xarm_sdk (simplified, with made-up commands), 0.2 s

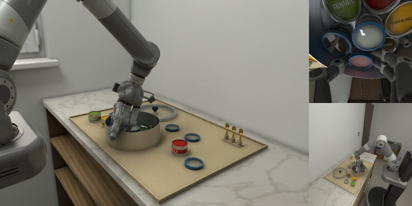R 462 117 924, -36 19 -91, -38 -92 -4, 56, tips 0 -40 176, 30 34 178, 0 39 178, -30 111 168. Base. Camera 25 -630 1300, 61 73 -32, 77 -64 1
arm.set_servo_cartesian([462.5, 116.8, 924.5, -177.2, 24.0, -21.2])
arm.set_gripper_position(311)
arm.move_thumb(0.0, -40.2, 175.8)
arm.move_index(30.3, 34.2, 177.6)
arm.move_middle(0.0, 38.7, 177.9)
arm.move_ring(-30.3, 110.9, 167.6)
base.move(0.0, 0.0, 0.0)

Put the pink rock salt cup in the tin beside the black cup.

arm.set_servo_cartesian([463.6, 117.1, 919.3, -177.2, 23.9, -21.2])
arm.set_gripper_position(294)
arm.move_thumb(0.0, -39.3, 175.8)
arm.move_index(30.3, 34.5, 177.2)
arm.move_middle(0.0, 37.7, 177.9)
arm.move_ring(-30.3, 111.4, 166.9)
